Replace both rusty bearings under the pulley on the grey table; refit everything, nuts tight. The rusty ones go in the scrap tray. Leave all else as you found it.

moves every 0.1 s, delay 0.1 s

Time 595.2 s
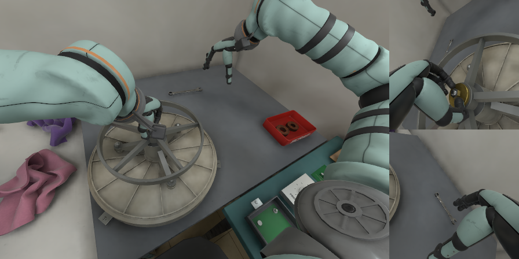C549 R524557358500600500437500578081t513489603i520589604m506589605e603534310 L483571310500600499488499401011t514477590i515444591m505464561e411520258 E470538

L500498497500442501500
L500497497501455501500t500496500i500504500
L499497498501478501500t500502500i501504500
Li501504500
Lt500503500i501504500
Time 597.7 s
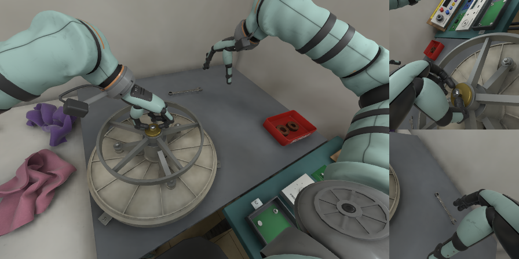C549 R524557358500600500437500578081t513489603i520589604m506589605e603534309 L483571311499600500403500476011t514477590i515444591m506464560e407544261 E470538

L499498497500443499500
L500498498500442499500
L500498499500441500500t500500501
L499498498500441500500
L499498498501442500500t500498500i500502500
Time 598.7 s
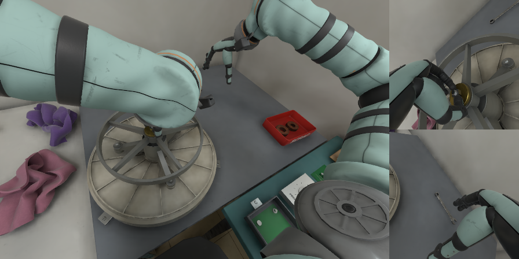C549 R524557358500600500437500578081t513489603i520589604m506589605e602534310 L482571310500600500566501425005t514474591i515449591m506464562e436500259 E470538

L499499499500503500500t501499499i501502499
L500499498499525500500t501494497i501504497m500500498
L501499499499547500500t501491496i501507496m500500497e444536504
L500499499500556499500i501507496
L499498499500558499500t501492497i502509495m500500497
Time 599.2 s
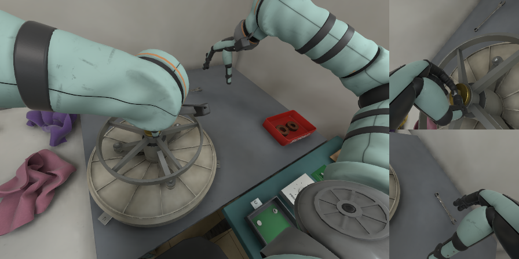C549 R523557358500600500437500578081t513489603i520589604m506589605e602534310 L482571310499600499536500407003t515473589i515451591m506464560e424507259 E470538

L500498500500559499500
L501499500501559499500t500492497i502510495m500500497
L501499499501558499500
L501499499500558499500t500494498i501507497
L501499499500558499500t500498499i500502499m500500501
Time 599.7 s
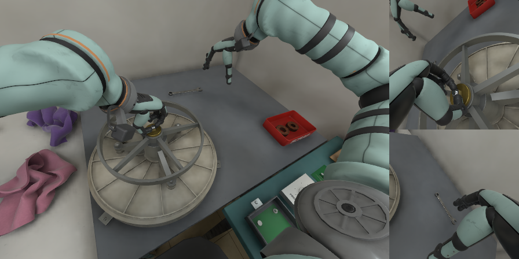C549 R524557358500600500437500578081t513489603i520589604m506589605e603534310 L483571311499600500432499427003t515473590i516451592m506464556e403534258 E470538

L501499499500555499500t500501500i499499500
L501499499500534499500t500502500
L500498499500507499500t500503500i500498499
L499499498499477500500t500503500i500497499
L499499498499453500500t499504500i500496500e483483487
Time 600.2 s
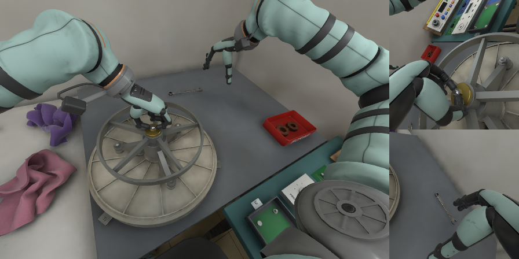C549 R524557358500600500437500578081t513489603i520589604m506589605e603534309 L483571311500600501401500490006t515475590i515450592m506464557e408545262 E470538

L499498497500444500500t500501500i500496500m500500502
L499498497500443500500i499497500m500500504
L499498498500442500500t500499500i499498500
L500498499500441500500m500500503
L500498499501441500500e540454507
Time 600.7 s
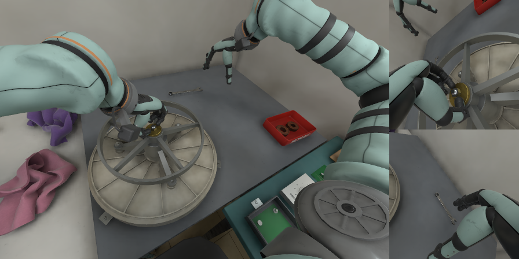C549 R524557358500600500437500578081t513489603i520589604m506589605e603534310 L483571310499600499456499410010t515477590i515444591m506464560e406526257 E470538

L499498498501441500500t500498500i500502500
L499498497500441500500t500495500i501505500
L499497497500446501500
L500497498500467501500t500498500i501504500
L500498499500488501500t500503500i500505500
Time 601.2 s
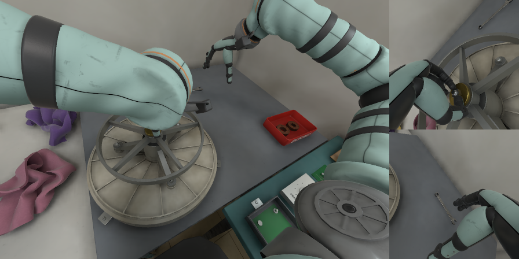C549 R524556358500600500437500578081t513489603i520589604m506589605e602534310 L482571310500600500560500420006t515474590i515448591m506464562e433501258 E470538

hold
L499499498500504500500t500500499i500501499
L501499498500525500500t501494498i501503498m500500498
L501499499500547500500t500490497i501506496m500500497
L500498499500556499500
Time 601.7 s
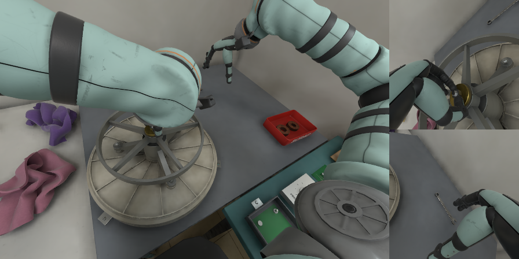C549 R524556358500600500437500578081t513489603i520589604m506589605e602534310 L482571310499600500555500416004t515474590i515451591m506464562e432502258 E470538

L499499499500558499500t501492497i502509496m500500497
L500499500500559499500m500500497
L500499500500558500500t501492496
L501499499500558499500m500500497e481551500
L501499499500558499500t500494497i500507496m500500498
